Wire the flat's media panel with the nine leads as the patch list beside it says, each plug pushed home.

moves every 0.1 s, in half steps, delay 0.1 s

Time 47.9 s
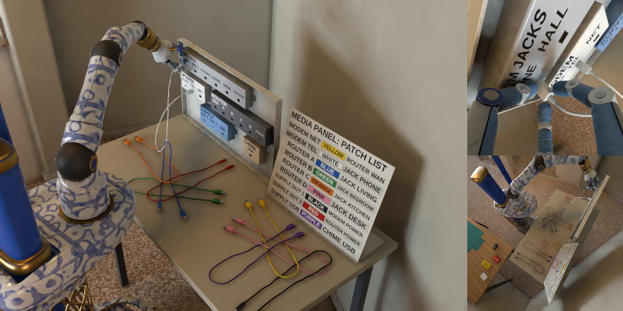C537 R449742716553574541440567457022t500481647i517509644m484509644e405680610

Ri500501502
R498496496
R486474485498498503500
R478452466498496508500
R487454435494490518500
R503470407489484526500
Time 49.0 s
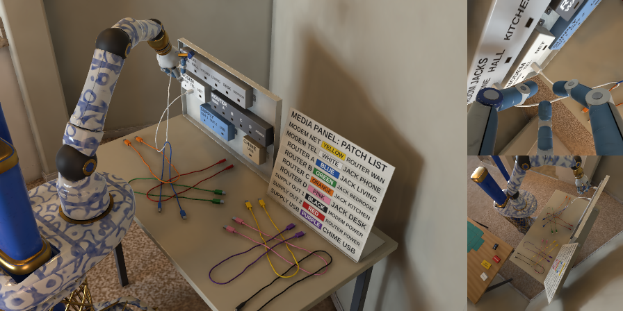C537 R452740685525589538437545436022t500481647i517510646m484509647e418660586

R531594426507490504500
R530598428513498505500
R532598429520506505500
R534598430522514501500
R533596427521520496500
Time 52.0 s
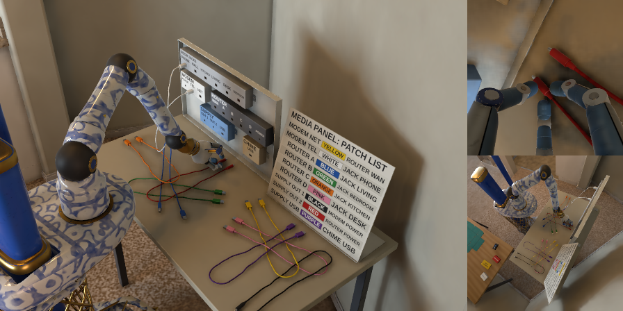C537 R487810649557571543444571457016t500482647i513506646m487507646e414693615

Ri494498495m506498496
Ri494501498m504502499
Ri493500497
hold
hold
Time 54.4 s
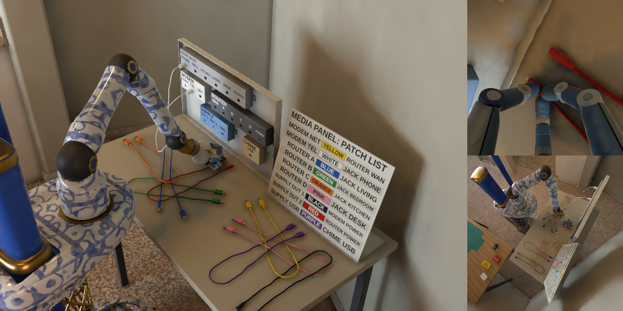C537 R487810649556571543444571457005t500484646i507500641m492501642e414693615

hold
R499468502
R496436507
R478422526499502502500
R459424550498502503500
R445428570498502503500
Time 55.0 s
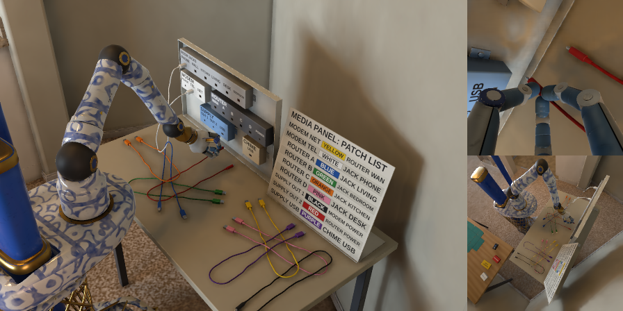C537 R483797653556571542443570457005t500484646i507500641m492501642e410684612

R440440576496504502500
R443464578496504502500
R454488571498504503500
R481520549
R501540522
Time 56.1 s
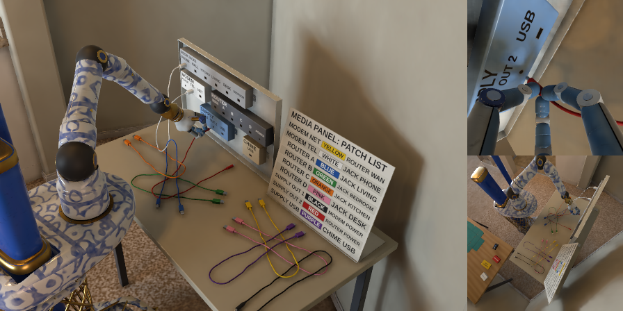C537 R471793674555574539439567458005t500484646i507500641m492501642e392687616

R510498510496500507500
R511496509
R509498505499500502500
R506498506
R509498508
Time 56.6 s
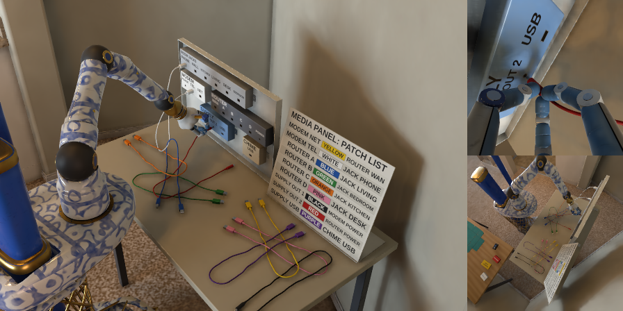C537 R473792676553576537437565456005t500484646i507500641m492501642e396686615

R512496507
R514496508
R516496512t500498501
R517494515i485494490m514493491
R520496517i485493490m514493491
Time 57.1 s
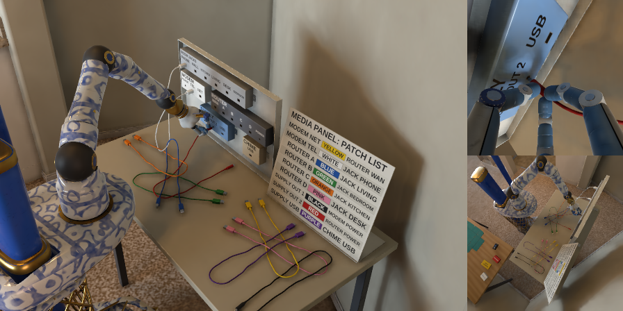C537 R474792677552577537437564456007t500484646i508504642m492506642e398687615

R522498518
hold
hold
hold
R506500506
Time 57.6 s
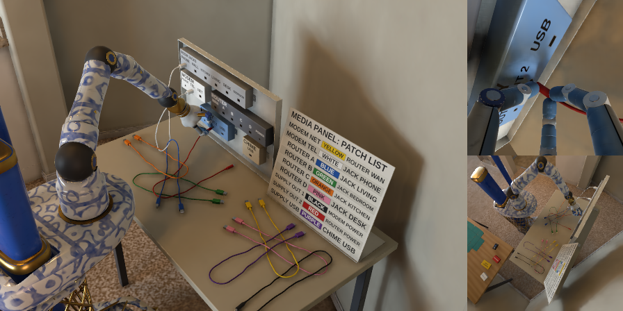C537 R475792678552578536436563456013t500482647i509510643m493511643e399687615

R497502498
R491504495
R490504494
R484502488
R480500484
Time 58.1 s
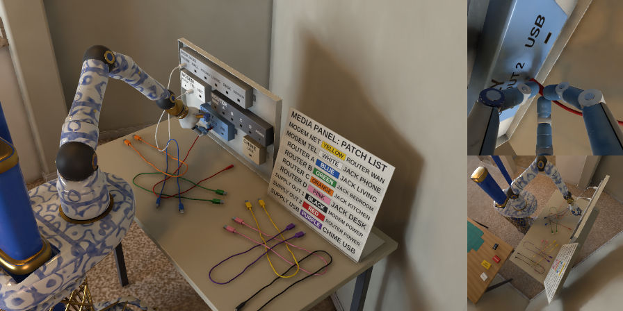C537 R473792677552577537437564456006t500482647i508501642m493502642e397686615

R486498488t500501500m514498492
R495500497t500502499
Rt500504499
Rt500504498
Rt500505498
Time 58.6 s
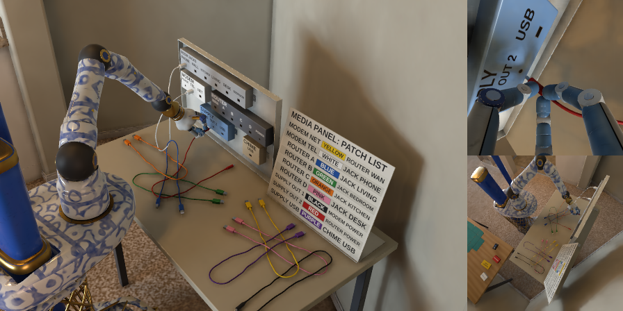C537 R470793675553576537437564456006t500482647i508501642m493502642e394685615

hold
R502498501496500502500
R504496505491498511500
R509494508488498516500
R509496505493498512500
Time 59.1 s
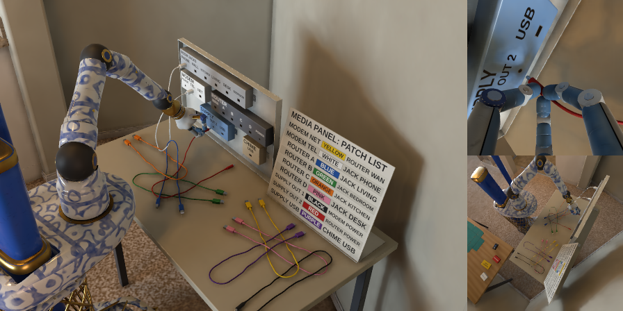C537 R471792675550579535435561454004t500485646i508501642m493502642e397684614

hold
R498498499499500502500
hold
hold
R502502501506502494500
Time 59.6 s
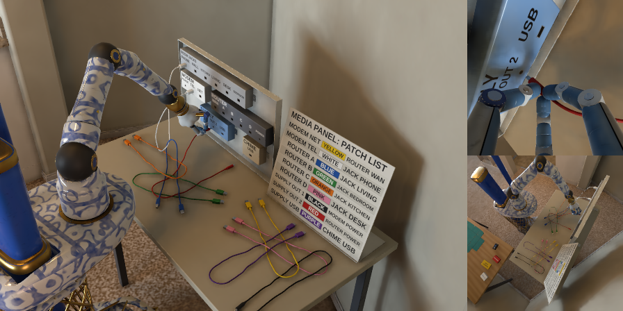C537 R471792676545583532432555452004t500485646i508501642m493502642e403683613

R505502503509502489500
R507500504505502491500
R509498505
R508498507
R508498507
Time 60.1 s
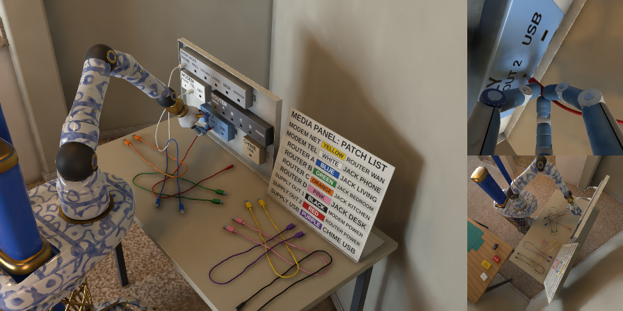C537 R473792677550579535435561455004t500485646i508501642m493502642e399685614

R509496508
R511494509
R513494510t500496502
R515496511t500495502
R518496513t500496501i485492489m514494491
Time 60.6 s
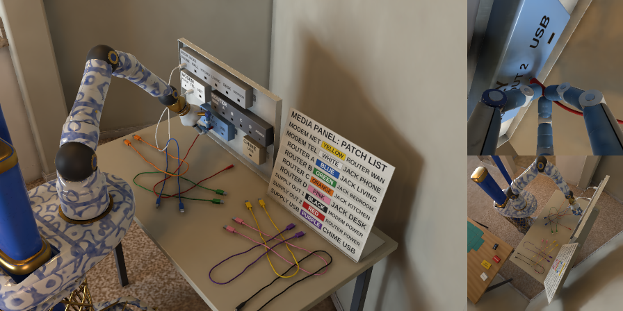C537 R474791678550580534435560454005t500486645i508504642m493504642e401686615

R518496513m513493491
R517498510
Ri484492489m514494491
hold
hold
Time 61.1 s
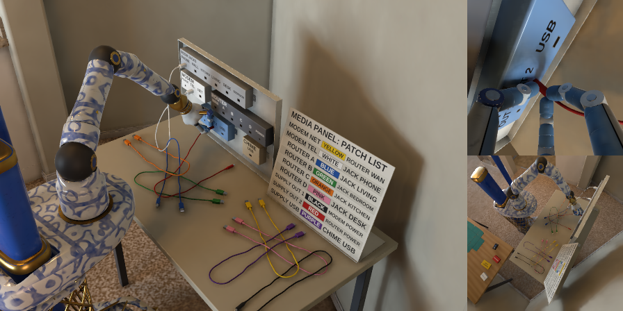C537 R476791679549580534434560454009t500482646i508506643m493507642e402686615

Rt500498500i503502498m495503499
Ri507503499m493503499
hold
Ri508501499m492502499
Rt500496503i507504500m492504500
R502500501t500494503i504503500m496503500
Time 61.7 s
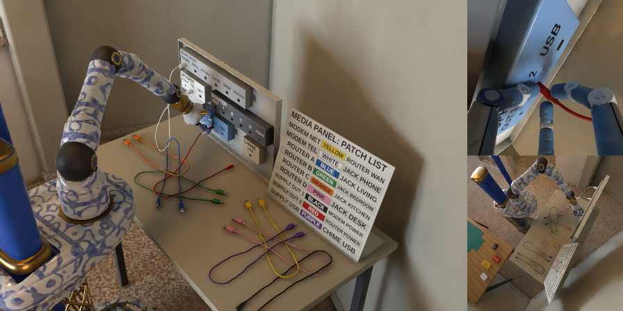C537 R477791680550579535435561455018t500483645i515509641m486510641e403687615

Rt500492504i501502501m499501501
Rt500490504
Rt500488504
Rt500488503m501500500
Rt500487502
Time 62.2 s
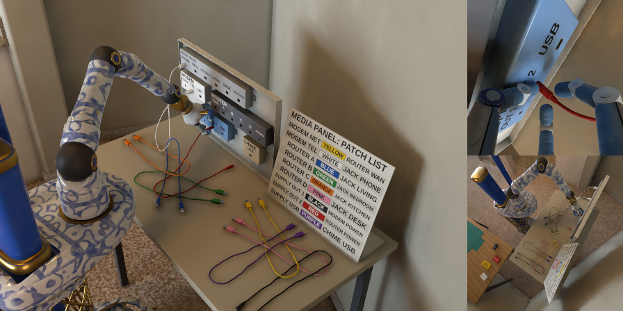C537 R477791679550579535435561455024t500482647i518511642m483512642e402686615

hold
R503494502
R493472492501502505500
R486448476501504514500t500490503
R489440443497510526500t500496502
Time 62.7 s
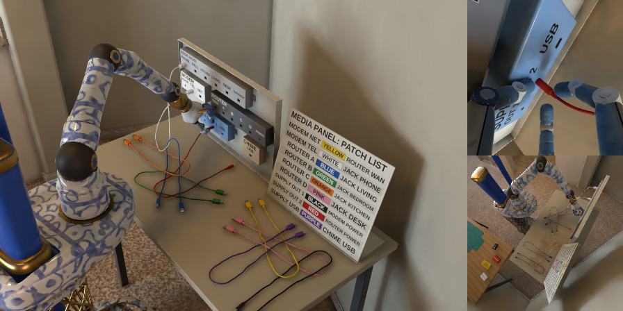C537 R475787678548581534433559456030t500473648i518511642m483512642e403684613

R493446417491516536500t500506500i499500502m500499502e551422428
R493464404484528535500t500509499i498499503m501498503e527448449
R490486397477542528500t500508498i498498502m502497502
R485508399471552513500i499498502m501498502
R482520404472556496500i500499502m500499502
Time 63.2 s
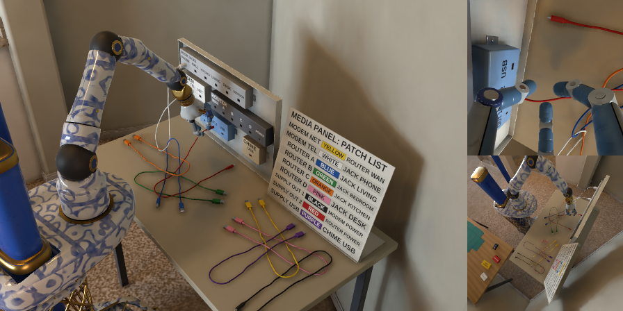C537 R472778654532594513410535472023t500479647i516510644m484510644e409668600

R485530406476556481500
R492534405481554473500
R498540400491550464500e400564548
R502546397499544458500
R503550407505532459500
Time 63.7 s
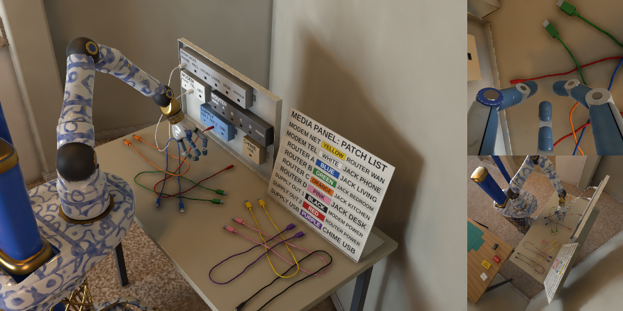C537 R471787627550585481416552511023t500480647i517510646m484510646e388677610

R506554425507522465500
R509554452504516477500
R510552478501512487500
R507534492
hold
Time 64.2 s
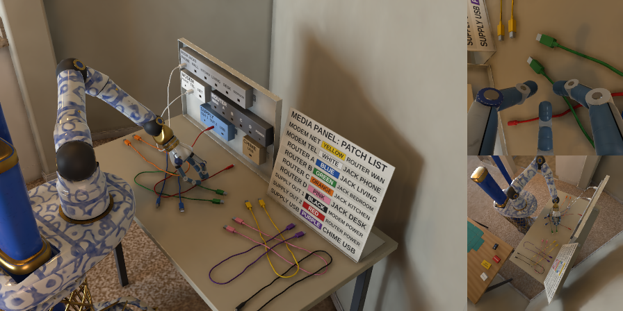C537 R473801613564572474433569526023t500480647i517510646m484510646e373699619

hold
hold
R528508491500502500500
R555518481500504500500
R557528482500504500500
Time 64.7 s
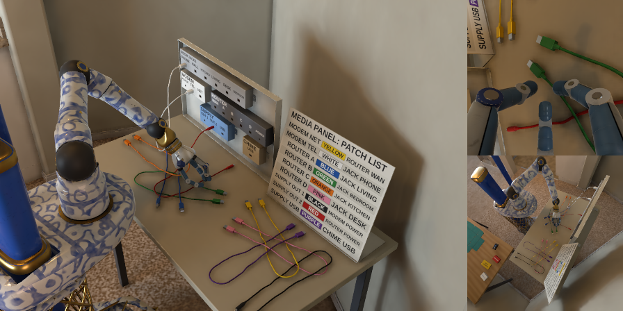C537 R477803611564572474433569527023t500480647i517510646m484510646e375701620

R540530486
R523528492
R509524496
R501514498
Ri500503502m499503502
